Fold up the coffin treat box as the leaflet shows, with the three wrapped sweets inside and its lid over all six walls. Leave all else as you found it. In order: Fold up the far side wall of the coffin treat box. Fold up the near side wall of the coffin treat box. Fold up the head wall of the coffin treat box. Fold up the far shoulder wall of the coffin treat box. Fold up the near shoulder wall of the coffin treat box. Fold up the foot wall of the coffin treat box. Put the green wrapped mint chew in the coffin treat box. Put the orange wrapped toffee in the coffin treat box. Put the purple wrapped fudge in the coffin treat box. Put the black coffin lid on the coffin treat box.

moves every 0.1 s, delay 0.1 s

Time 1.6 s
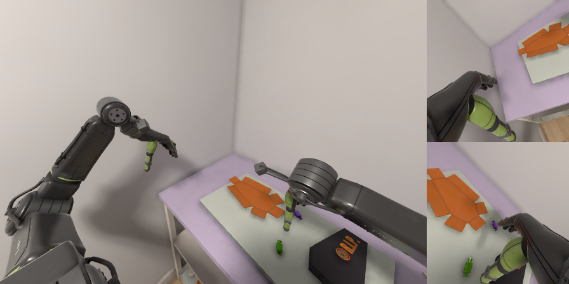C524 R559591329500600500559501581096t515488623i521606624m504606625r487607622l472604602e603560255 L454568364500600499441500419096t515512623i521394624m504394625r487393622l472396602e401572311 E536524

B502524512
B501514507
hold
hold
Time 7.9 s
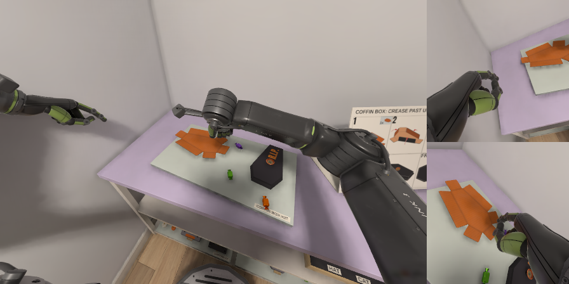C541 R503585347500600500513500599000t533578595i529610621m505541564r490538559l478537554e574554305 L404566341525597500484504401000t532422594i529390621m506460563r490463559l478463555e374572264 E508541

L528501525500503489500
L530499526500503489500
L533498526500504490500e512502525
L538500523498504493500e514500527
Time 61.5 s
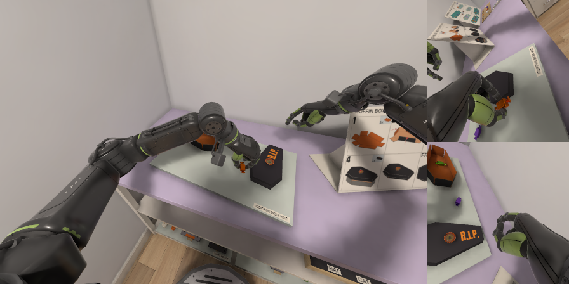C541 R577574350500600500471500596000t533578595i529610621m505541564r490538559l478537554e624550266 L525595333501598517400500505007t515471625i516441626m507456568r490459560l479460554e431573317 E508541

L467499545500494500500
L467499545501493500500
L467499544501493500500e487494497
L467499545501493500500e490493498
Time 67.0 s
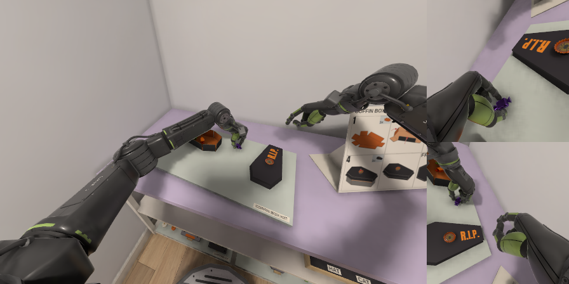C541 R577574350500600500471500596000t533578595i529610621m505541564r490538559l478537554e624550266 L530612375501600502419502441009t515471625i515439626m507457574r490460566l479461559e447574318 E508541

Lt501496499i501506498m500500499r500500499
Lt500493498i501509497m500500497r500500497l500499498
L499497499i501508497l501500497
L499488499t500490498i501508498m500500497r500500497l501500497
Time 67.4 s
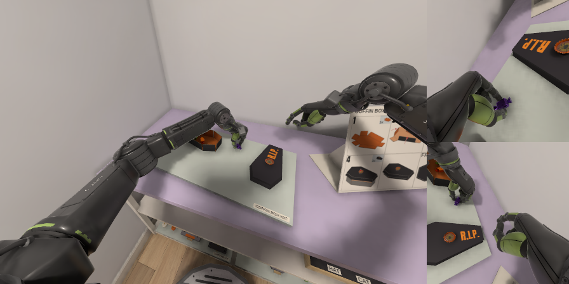C541 R577574350500600500471500596000t533578595i529610621m505541564r490538559l478537554e624550266 L530612375501600502419502441007t515471625i516441626m507456573r490460565l479461559e447574319 E508541

L498476499t501491498m500500497r500500497l501499498
L493463499500501500500m500500497l500500498
L485458500500504500500m500500497r500500497l500500498
L468470502500508500500
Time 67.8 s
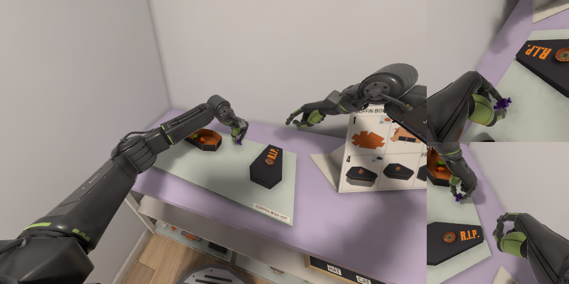C541 R577574350500600500471500596000t533578595i529610621m505541564r490538559l478537554e624550266 L528600375501600502419502442006t515470625i516441626m507456569r490460561l479461555e445567320 E508541

L453488503500510500500m500500497r499499497l500499498e468496499
L445498504500511500500e463500496
L446501504500512500500
L454512503500512500500m500499498r500499499l500499499
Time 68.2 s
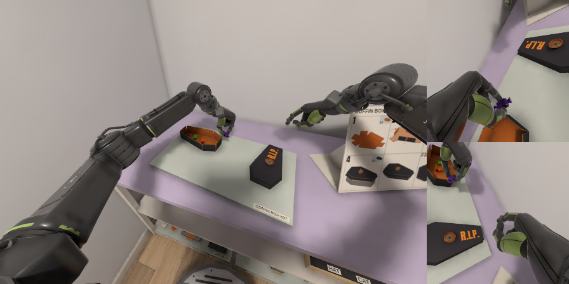C541 R577574350500600500471500596000t533578595i529610621m505541564r490538559l478537554e624550266 L509595377501600502411501455007t515470625i516441626m507456566r490459558l479460553e430567318 E508541

L465524502500511500500
L480530502499507500500
L493529501499503500500
L499522499
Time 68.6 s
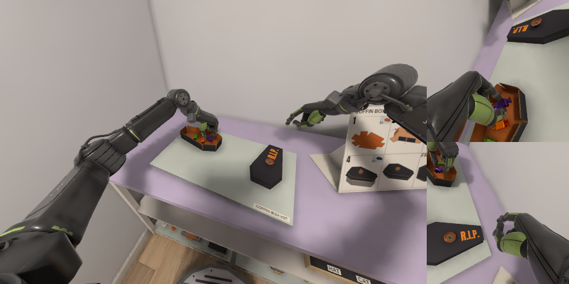C541 R578574350500600500471500596000t533578595i529610621m505541564r490538559l478537554e625550266 L497604378501600501406501466007t515470625i516441626m507455564r490458558l478459552e425572316 E508541

L500513499
L500505499
hold
hold
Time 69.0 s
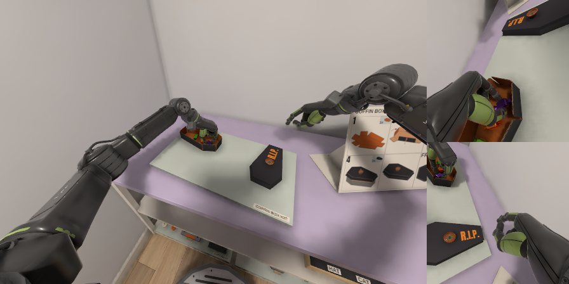C541 R578574350500600500471500596000t533578595i529610621m505541564r490538559l478537554e624550266 L497611378501600501406501467007t515470625i516441626m507455564r490458558l478459552e426575315 E508541

hold
L499498499t501496499i501504499
L499497499t501500500i500501500
L499497499t500502500i500498500
L499494499t499504500i499496500
L499483499t499510500i499487499m500500502r500500502l500500502
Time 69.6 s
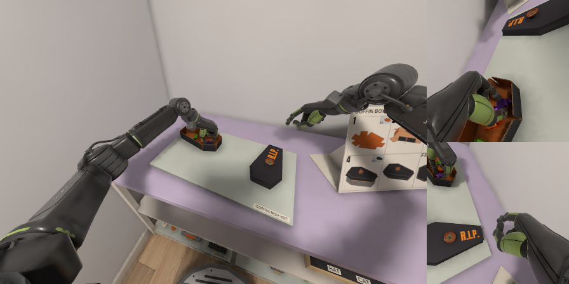C541 R578574350500600500471500596000t533578595i529610621m505541564r490538559l478537554e624550266 L497611378501600501406501467010t515472625i516439626m507455564r490458558l478459552e425575315 E508541

L501472498t500518500i500479499m500501505r500502503
L511465493t500513499i500483499m500500504r500501506l501502505
L523466486t500507500i500491500m499501507
L535478479500501500500t500501500r500500504l500500503e514489506
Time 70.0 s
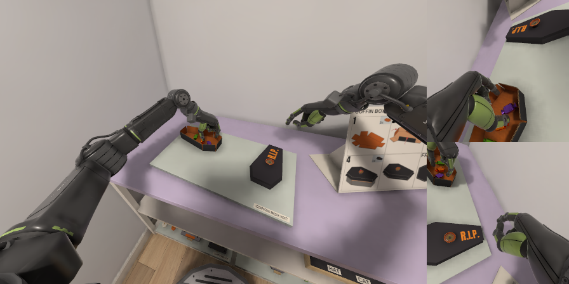C541 R578574350500600500471500596000t533578595i529610621m505541564r490538559l478537554e624550266 L499601377501600501406501467033t515486625i515421625m507456568r490460561l478460555e426571316 E508541

L544492474500502501500l500500502
L548499473m500500502r500500502l500500502
L549500473500501500500
L547499473500501500500
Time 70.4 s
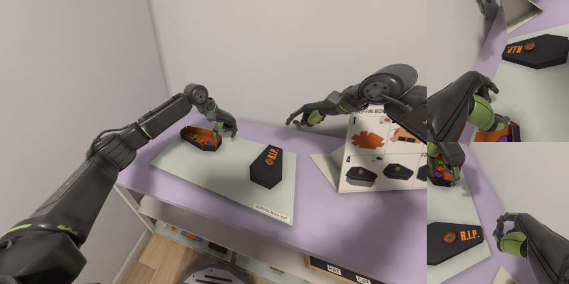C541 R578574350500600500471500596000t533578595i529610621m505541564r490538559l478537554e624550266 L516596368500600501405500469035t515487625i515419626m506457573r490460565l479461558e434568319 E508541

L547499473500502500500
L548499473
L547499473500501500500e535497500
L547499473500501500500e536493499
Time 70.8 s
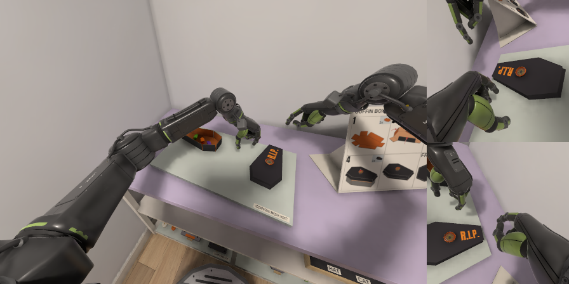C541 R577574350500600500471500596000t533578595i529610621m505541564r490538559l478537554e624550266 L540596355500600501404500471035t515487625i515419626m506456574r490459566l479461559e451568320 E508541

L544502474
L531509481500501499500
L515515491
L504512497
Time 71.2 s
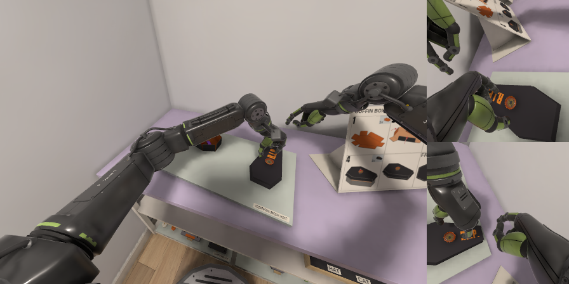C541 R577574350500600500471500596000t533578595i529610621m505541564r490538559l478537554e624550267 L556599346500600501404500472035t515487625i515419626m506456574r490459566l479461559e461568319 E508541

hold
hold
hold
L499505498t500495500i500505500
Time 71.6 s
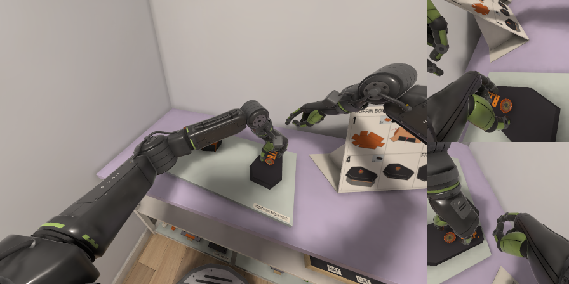C541 R577574350500600500471500596000t533578595i529610621m505541564r490538559l478537554e624550266 L557601345500600501404500472035t515487625i515419626m506456574r490459566l479461559e462569318 E508541

L499511498499500500500
L499513499i500505500
L499510499t500495500i500506500
L499505499i500506500
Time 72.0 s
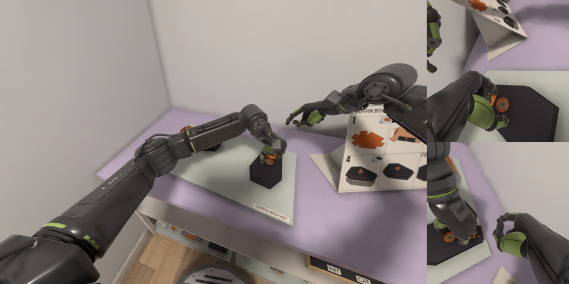C541 R577574350500600500471500596000t533578595i529610621m505541564r490538559l478537554e624550266 L557605345500600500404500472028t515483625i515424626m506456574r490459566l479461559e462571318 E508541

Lt500495500i500506500
Lt500495500i500506500
Lt500495500i500507500
Lt500494500i500507500
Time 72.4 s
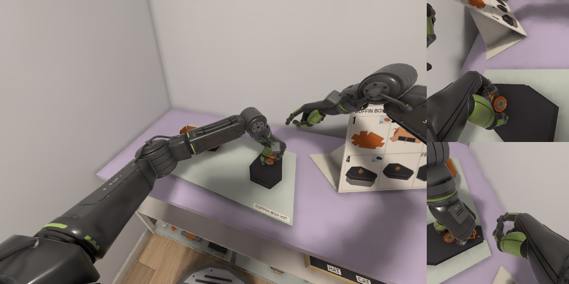C541 R577574350500600500471500596000t533578595i529610621m505541564r490538559l478537554e624550266 L557606345500600500404500472020t515478625i515430626m506456574r490459566l479461559e462572317 E508541

Lt500494500i500507500
Lt500496499i500505499
Lt500492497i501509497m500500498r500500498l500500499
L499498499t501487496i502513495m500500497r500500497l501500497
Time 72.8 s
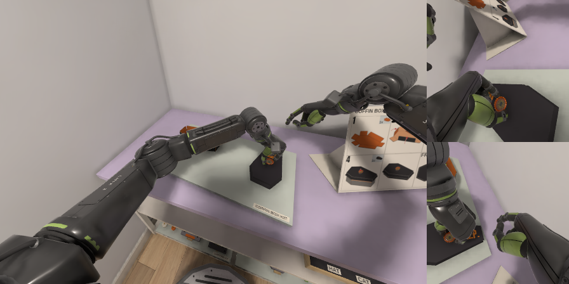C541 R577574350500600500471500596000t533578595i529610621m505541564r490538559l478537554e624550266 L557606345500600500404500472015t515475625i515435626m506456574r490459566l479461559e462572318 E508541

L499490499i502511496m500500497
L499481499500498500500t501486497i502512497m500500497r500500497
L498472500500493500500t501487497i502511497m500500497r500500497l501500498
L494468501500487500500m500500497l500500498
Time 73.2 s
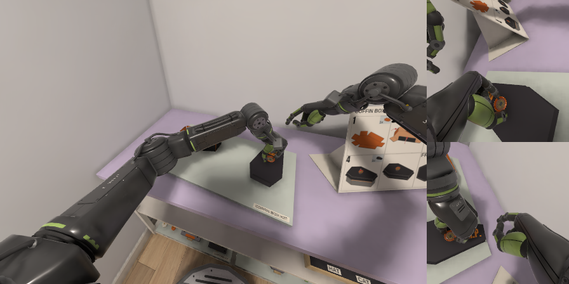C541 R577574350500600500471500596000t533578595i529610621m505541564r490538559l478537554e624550266 L557601345500600500405500470013t515474624i515436625m506456570r490460562l479461556e462570318 E508541

L485472506500483500500m500500497r500500497l500500498
L477481512500481500500m500500497l500500498
L471490516500481500500
L469496516500481500500m500500497r500499498l500499498
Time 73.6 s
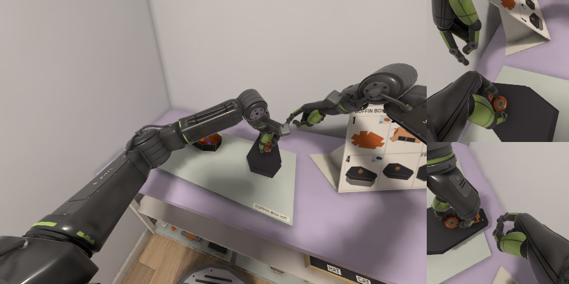C541 R577574350500600500471500596000t533578595i529610621m505541564r490538559l478537554e624550266 L550592349500600500415500447013t515474624i516436625m506456567r490460559l479461554e458565320 E508541

L468499516500481501500e479497502
L468499516500481501500e481495502
L468499516500481500500m500499498r499499498l500499499
L468500516500481500500
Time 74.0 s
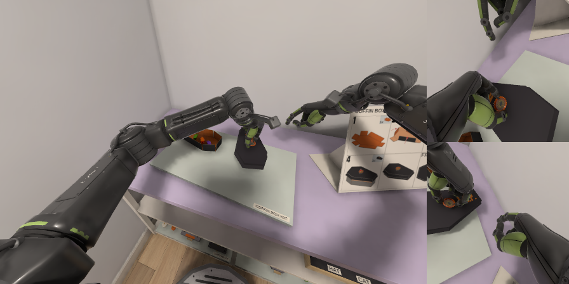C541 R577574350500600500471500596000t533578595i529610621m505541564r490538559l478537554e624550266 L535591357500600500436500423013t515474624i516436625m506456564r490459557l478459552e446563321 E508541

L469500516500481500500
L469499516500481501500t502488497r500498499
L468499516500481501500
L468499517500481500500
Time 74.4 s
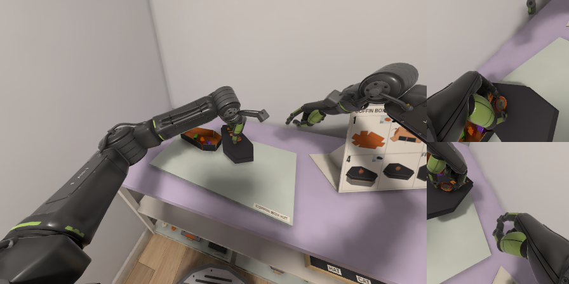C541 R577574350500600500471500596000t533578595i529610621m505541564r490538559l478537554e624550266 L522591365500600500461500408014t515474624i516436625m506455563r490457556l478459551e440564320 E508541

L468499517500481500500
L469499516500481500500
L468499516500480501500
L469500516500481501500e492496499
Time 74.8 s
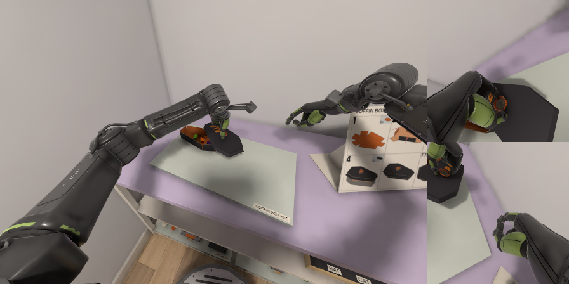C541 R577574350500600500471500596000t533578595i529610621m505541564r490538559l478537554e624550266 L510591371501600500485500401014t515474624i516436625m506455563r490457556l478459551e436564320 E508541

L469499517500481500500e492495499
L468499517500481500500
L468499516500481500500
L469499516500481500500
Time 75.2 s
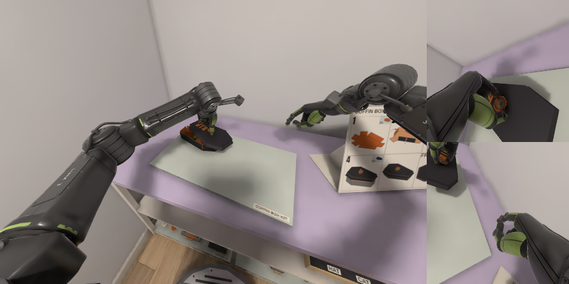C541 R578574350500600500471500596000t533578595i529610621m505541564r490538559l478537554e624550266 L497592379500600500514500401014t515474624i516436625m506455563r490457556l478459551e433563319 E508541

L476499513500485500500
L482499508500490501500
L490499504500494501500
L496499501
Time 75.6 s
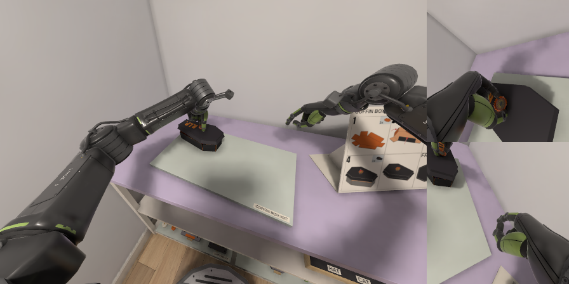C541 R578574350500600500471500596000t533578595i529610621m505541564r490538559l478537554e624550266 L488592384500600500533500406014t515474624i516436625m506455563r490457556l478459551e432562319 E508541

hold
hold
L499503500502499497500
L499506501504498494500
L499509501
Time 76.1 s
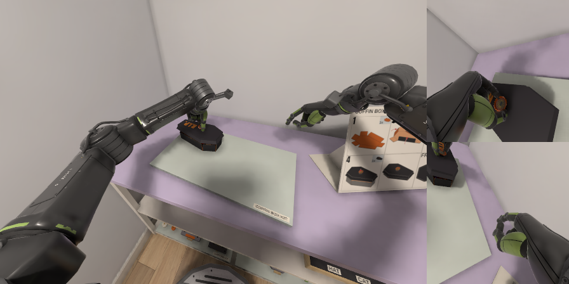C541 R578574350500600500471500596000t533578595i529610621m505541564r490538559l478537554e624550266 L488592384502600501535500406014t515474624i516436625m506455563r490457556l478459551e432563319 E508541

L499509500501499498500
L499510499
L499509499
L499509500
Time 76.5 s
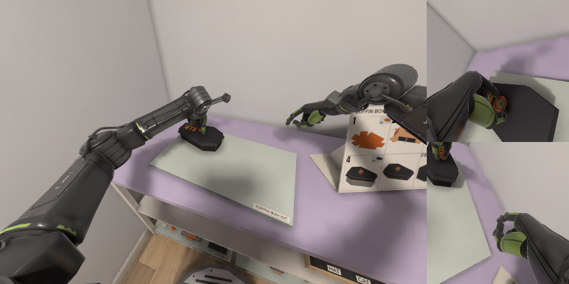C541 R578574350500600500471500596000t533578595i529610621m505541564r490538559l478537554e624550266 L488597385506600503536501407014t515474624i516436625m506455563r490457556l478459551e430567318 E508541

L499509499
L499507499
L499505499
L499503499
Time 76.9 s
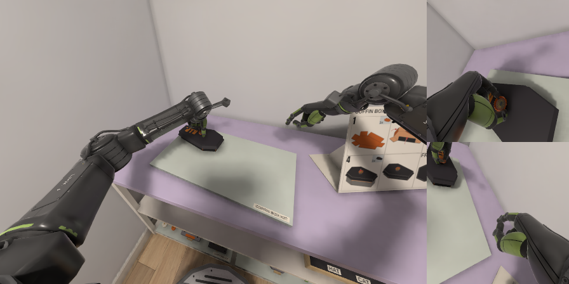C541 R578574350500600500471500596000t533578595i529610621m505541564r490538559l478537554e624550266 L488601385506600503536501407014t516474624i516436625m506455563r490457556l478459551e430568318 E508541

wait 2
Lt501491498i501509498
L499502499t500497499i500503499
L499501499t500501500i500499500
L499499499t500503500i500496500
L499495499t500505500i500494500e500495501
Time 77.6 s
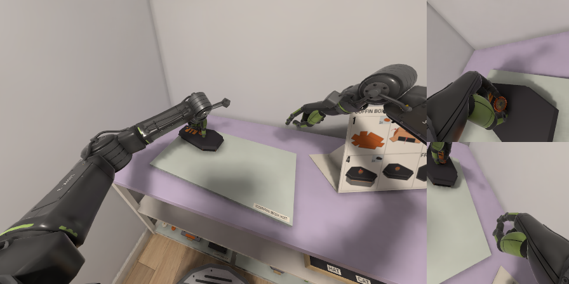C541 R578574350500600500471500596000t533578595i529610621m505541564r490538559l478537554e624550266 L488601385506600504536501407015t515476624i516435625m506455563r490457556l478459551e430569318 E508541

L499489499t500514500i500483500m500501505r500502504l500500503e500490502
L498476499t500511500m500501506r500501503l500501503e500487502
L496466496t500506500i500491500m500500506r500502507l501502506
L486462490m500500506r500501504
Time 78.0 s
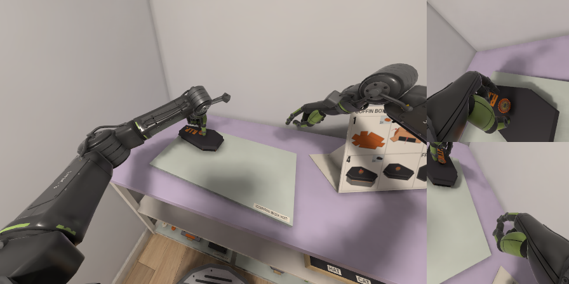C541 R578574350500600500471500596000t533578595i529610621m505541564r490538559l478537554e624550266 L487594385506600504536501407034t515487624i515420625m506456568r490458559l478459554e430565318 E508541

L474466484m500500505r500500504l500500503
L464474479m500501504r500500502l500500502
L462481477r500500502l500500502
L465486479m500500501
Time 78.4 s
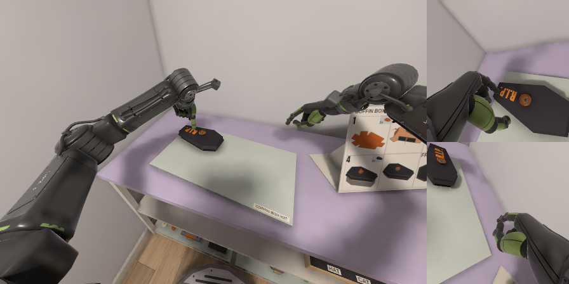C541 R578574350500600500471500596000t533578595i529610621m505541564r490538559l478537554e624550266 L476582378506600504536501407034t515487624i515419625m506457573r490459564l478461558e421560317 E508541

L473489484r500500502
L486494491r500501501
L495498496r500501501
hold
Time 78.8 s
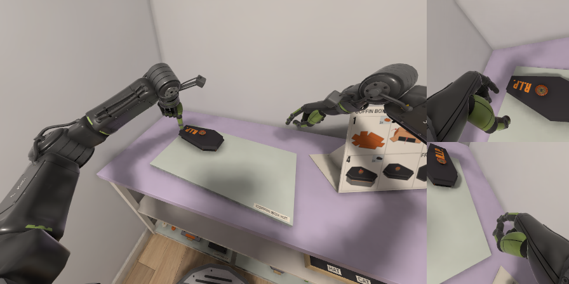C541 R578574350500600500471500596000t533578595i529610621m505541564r490538559l478537554e625550266 L467578373506600504536501407034t515487624i515419625m506456574r490460566l478461559e411560312 E508541

hold
hold
hold
hold
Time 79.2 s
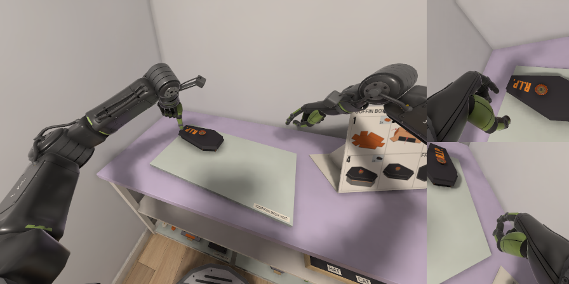C541 R578574350500600500471500596000t533578595i529610621m505541564r490538559l478537554e624550266 L467578372506600503536501407034t515487624i515419625m506456574r490460566l478461559e411560312 E508541

hold
hold
hold
hold
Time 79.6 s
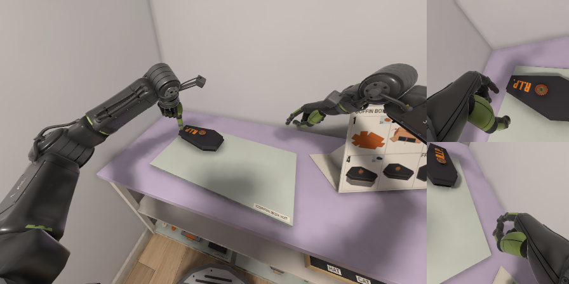C541 R578574350500600500471500596000t533578595i529610621m505541564r490538559l478537554e624550266 L467578372506600503536501407034t515487624i515419625m506456574r490460566l478461559e411560312 E508541

done
